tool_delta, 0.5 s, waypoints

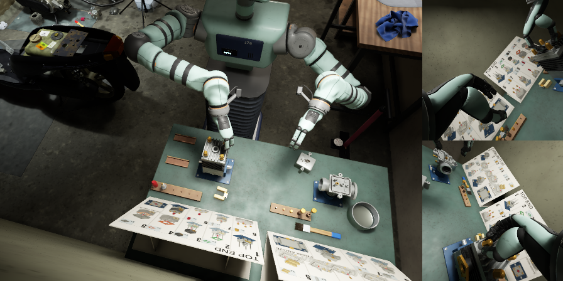R 41 763 396, -1 100 0, 25 0 -97, 18, tips 12 24 104, 20 55 105, 5 55 105. L 264 727 372, -23 90 -37, 46 43 78, 37, tips 12 -14 105, 17 -64 105, 4 -64 106. Base. Camera 969, -1 89 46, 100 1 0

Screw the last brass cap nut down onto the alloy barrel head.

R499501500499501375485t500508501i500492500m500492500 L500500500500500500499t500500500i500500500m500500500 B500500500
